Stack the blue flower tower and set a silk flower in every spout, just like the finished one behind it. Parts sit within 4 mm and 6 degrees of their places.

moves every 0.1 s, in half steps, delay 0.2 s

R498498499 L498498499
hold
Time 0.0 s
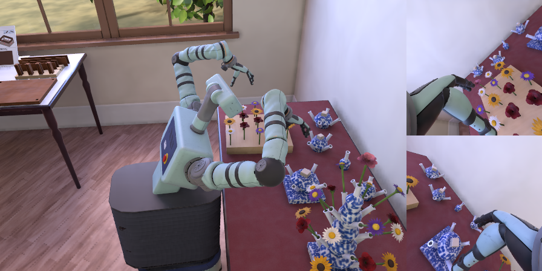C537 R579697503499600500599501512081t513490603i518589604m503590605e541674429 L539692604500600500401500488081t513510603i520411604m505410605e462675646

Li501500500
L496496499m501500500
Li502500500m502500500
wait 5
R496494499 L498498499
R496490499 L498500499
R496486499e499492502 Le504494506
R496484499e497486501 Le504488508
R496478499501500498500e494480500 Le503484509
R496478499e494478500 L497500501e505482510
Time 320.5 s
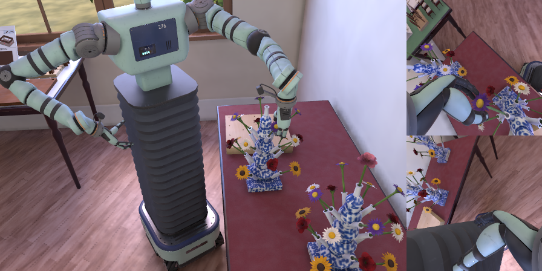C537 R412696519564523573525584452081t513490603i518589604m503590605e320625520 L556666477496576564489436576036t513486605i520437605m505438605e547615539

L500500506500500498500
L500504510498502498500
L503510516
L503516520
L501524524500500500500
L501528528
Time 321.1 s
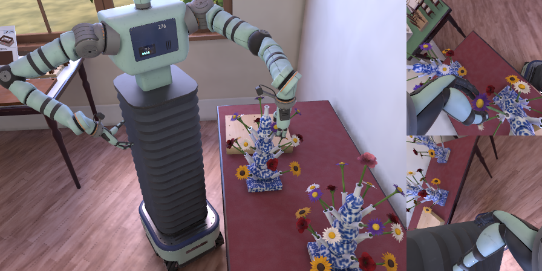C537 R412696518564522573525584452081t513490603i518589604m503590605e320625520 L556668479498577564489436576036t513486605i520437605m505438605e549617542

L499526528
L499524526
L499518518
L500508512
L500504508
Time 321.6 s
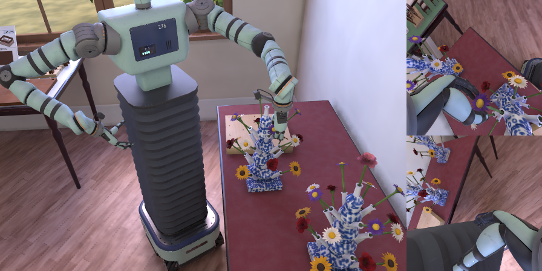C537 R412696519564523573525584452081t513490603i518589604m503590605e320625519 L555676485498577564489436576036t513486605i520437605m505438605e553622548

L502502506
hold
L500496502
hold
hold
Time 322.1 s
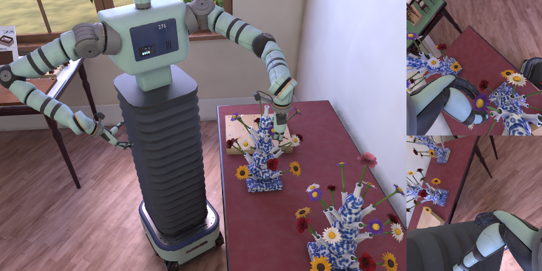C537 R412696519564523573525584452081t513490603i518589604m503590605e320625519 L555677486498577564489436576036t513486605i520437605m505438605e554622549

L500498504500498496500t500489498i500505499m500505499
L500498504500496496500t500496500i500502500m500502500
Lt500501500i500499500m500499500
L500496502t500501500i500499500m500499500
Lt500502500i500498500m500498500
Lt500502500i500497500m500498500
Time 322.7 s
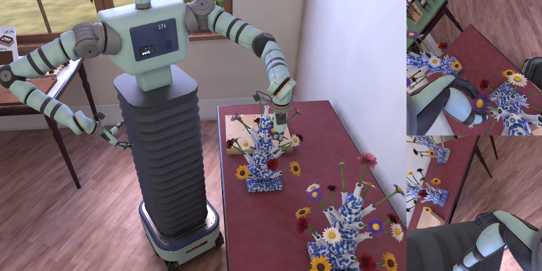C537 R412696519564523573525584452081t513490603i518589604m503590605e320625519 L555677486498577564487436576039t513487605i520436605m505437605e554622549

Lt500505500i500494500m500494500
Lt500510500i500489500m500489500
Li500490500m500489500
hold
hold
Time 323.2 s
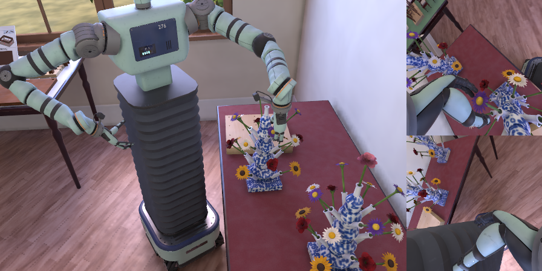C537 R412696519564523573525584452081t513490603i518589604m503590605e320625519 L555677486498577564487436576057t513496605i520426605m506427606e554622549

hold
L500496500
L500486494
L501474484
L501458474500500502500
L501444470498500508500
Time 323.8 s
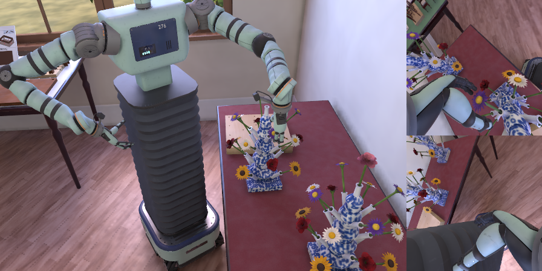C537 R412696519564523573525584452081t513490603i518589604m503590605e320625519 L555675485498577564487436576062t513498605i520424605m506424606e552621547

L503442484497498520500
L504446504493496530500
L507456524491494534500
L512466540489492536500
L514474554487490535500
